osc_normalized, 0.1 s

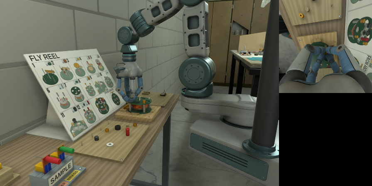R 461 196 74, 0 0 -100, 93 -36 0, 8, tips 0 -13 157, 13 0 157, 0 14 156, -13 0 156. Base. Camera -233 713 317, 75 -62 -25, -64 -77 -1

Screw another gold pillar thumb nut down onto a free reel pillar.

[0.000, 0.002, -0.001, 0.001, 0.001, -0.320, 1.00, 0.000, 0.000, 0.000, 0.000, 0.000, 0.000, 0.000, 0.000, 0.000, 0.000, 0.000, 0.000, 0.000, 0.000, 0.000]
